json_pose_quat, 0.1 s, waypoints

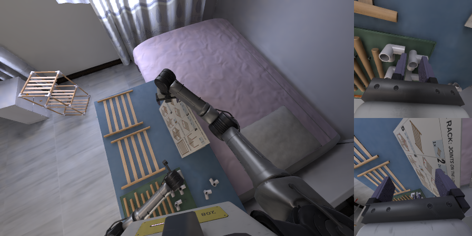R 559 -19 281, 0 0 -100, 0 -100 0, 94. L 144 15 51, 0 0 -100, 25 -97 0, 30. Base. Camera 215 -10 875, 36 -6 -93, -17 -98 0
{"right": {"position": [0.559, -0.019, 0.281], "rotation": [0.000, 1.000, 0.000, 0.000], "gripper": 0.094}, "left": {"position": [0.144, 0.015, 0.051], "rotation": [0.002, 0.992, 0.128, -0.001], "gripper": 0.030}, "base": [0.000, 0.000, 0.000]}

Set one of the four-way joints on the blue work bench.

{"left": {"position": [0.144, 0.014, 0.049], "rotation": [0.002, 0.991, 0.132, -0.001], "gripper": 0.000}, "base": [0.000, 0.000, -0.001]}
